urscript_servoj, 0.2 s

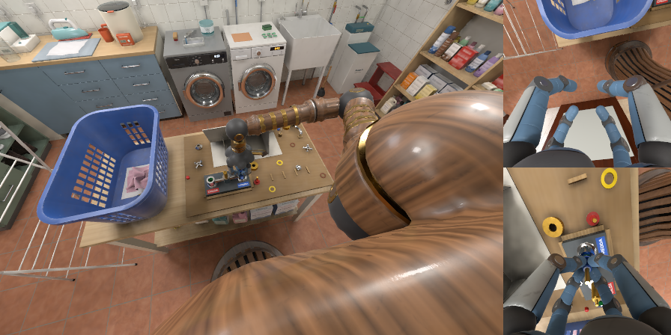R joints 56 75 -110 127 66 -84 -30, 499 -187 922, 0 0 -100, -26 97 0, 13, tips 0 -16 179, 16 0 179, 0 17 180, -17 0 179. L joints 102 101 -65 131 115 -101 144, 385 479 1306, 0 0 -100, 34 -94 0, 60, tips 0 40 178, 40 0 178, 0 -40 179, -40 0 178. Torso joints 416. Base. Head -28 58. Camera 95 -31 1646, 46 -25 -85, -47 -88 0
servoj([0.9716, 1.3160, -1.9143, 2.2140, 1.1593, -1.4593, -0.5221]) # right
rq_move(238) # right
set_thumb([0.000, -0.016, 0.179]) # right
set_index([0.016, 0.000, 0.179]) # right
set_middle([0.000, 0.017, 0.180]) # right
set_ring([-0.017, 0.000, 0.179]) # right
servoj([1.7761, 1.7619, -1.1330, 2.2911, 2.0104, -1.7557, 2.5161]) # left
rq_move(177) # left
set_thumb([0.000, 0.040, 0.178]) # left
set_index([0.040, 0.000, 0.178]) # left
set_middle([0.000, -0.040, 0.179]) # left
set_ring([-0.040, 0.000, 0.178]) # left
set_torso([0.416])
set_base([0.000, 0.000, 0.0000])
set_head([-0.4889, 1.0164])

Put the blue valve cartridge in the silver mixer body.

servoj([0.9718, 1.3101, -1.9226, 2.2081, 1.1502, -1.4545, -0.5248]) # right
rq_move(255) # right
set_thumb([0.000, -0.008, 0.175]) # right
set_index([0.007, -0.001, 0.174]) # right
set_middle([0.001, 0.007, 0.174]) # right
set_ring([-0.008, 0.001, 0.174]) # right
set_index([0.040, 0.000, 0.179]) # left
set_middle([0.000, -0.040, 0.178]) # left
set_ring([-0.040, 0.000, 0.179]) # left
set_base([0.000, 0.000, -0.0001])
